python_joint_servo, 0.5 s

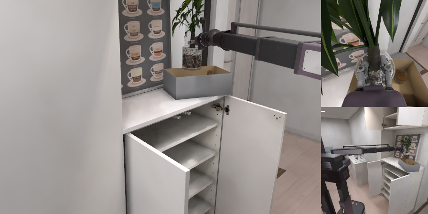R joints 65 161 190 -6 -14 6, 472 -930 268, 38 -89 -24, -92 -39 0, 25. Torso joints 942. Camera 634 598 483, 0 -94 -34, -100 0 1
arm.servo_j([1.140, 0.161, 0.190, -0.103, -0.244, 0.107])
arm.gripper.move(0.025)
torso.move(0.942)

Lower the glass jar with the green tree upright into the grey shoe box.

arm.servo_j([1.140, 0.160, 0.189, -0.104, -0.235, 0.110])
arm.gripper.move(0.000)
torso.move(0.897)
